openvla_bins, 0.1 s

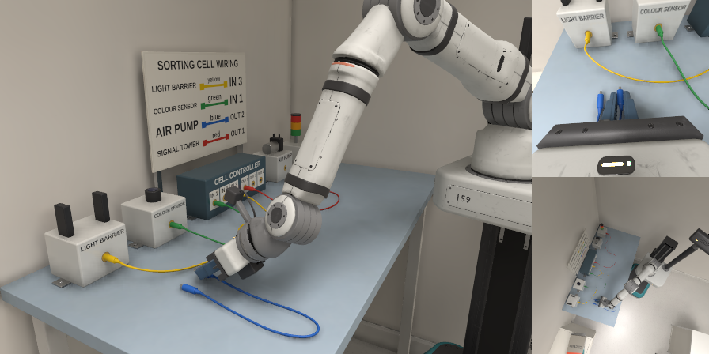R -110 173 746, -68 48 55, 49 -25 83, 11. Base. Camera 406, -1 -96 -29

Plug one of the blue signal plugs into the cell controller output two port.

131 116 135 128 128 128 0 128 128 128
